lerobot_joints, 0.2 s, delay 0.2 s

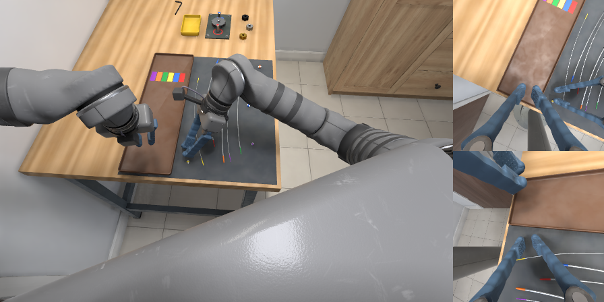R joints 28 30 -41 114 -144 104 -56, 406 -32 31, -9 57 -82, 97 -13 -20, 15. L joints 93 29 -106 127 -142 95 -117, 432 67 107, 30 -1 -96, -17 -98 -4, 14. Camera 80 -23 605, 43 -17 -89, -36 -93 0
{"right_j1.pos": 27.8, "right_j2.pos": 30.4, "right_j3.pos": -41.5, "right_j4.pos": 114.1, "right_j5.pos": -143.6, "right_j6.pos": 104.2, "right_j7.pos": -56.4, "right_grip.pos": 12, "left_j1.pos": 93.5, "left_j2.pos": 29.2, "left_j3.pos": -106.1, "left_j4.pos": 127.1, "left_j5.pos": -142.3, "left_j6.pos": 94.6, "left_j7.pos": -116.6, "left_grip.pos": 11}

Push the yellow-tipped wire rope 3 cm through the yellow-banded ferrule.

{"right_j1.pos": 46.5, "right_j2.pos": 26.1, "right_j3.pos": -54.1, "right_j4.pos": 93.3, "right_j5.pos": -139.9, "right_j6.pos": 120.2, "right_j7.pos": -63.7, "right_grip.pos": 3, "left_j1.pos": 84.0, "left_j2.pos": 18.9, "left_j3.pos": -103.6, "left_j4.pos": 124.1, "left_j5.pos": -136.5, "left_j6.pos": 97.0, "left_j7.pos": -111.0, "left_grip.pos": 11}
